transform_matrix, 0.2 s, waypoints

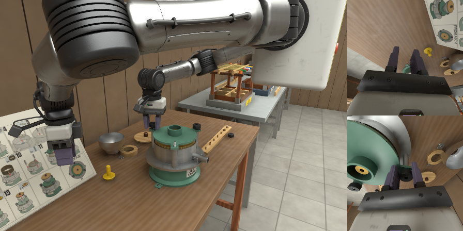R 427 155 181, 0 0 -100, 92 38 0, 31. L 465 484 189, 0 0 -100, 73 -69 0, 30. Base. Camera -71 789 505, 50 -79 -34, -84 -54 1
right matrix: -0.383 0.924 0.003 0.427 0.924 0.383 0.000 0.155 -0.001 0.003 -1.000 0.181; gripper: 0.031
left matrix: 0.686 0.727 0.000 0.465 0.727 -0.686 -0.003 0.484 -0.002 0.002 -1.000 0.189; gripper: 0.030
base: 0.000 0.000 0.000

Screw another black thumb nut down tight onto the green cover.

right matrix: -0.217 0.976 0.009 0.429 0.976 0.217 0.010 0.156 0.008 0.011 -1.000 0.182; gripper: 0.001
left matrix: 0.686 0.727 0.000 0.465 0.727 -0.686 -0.003 0.484 -0.003 0.002 -1.000 0.189
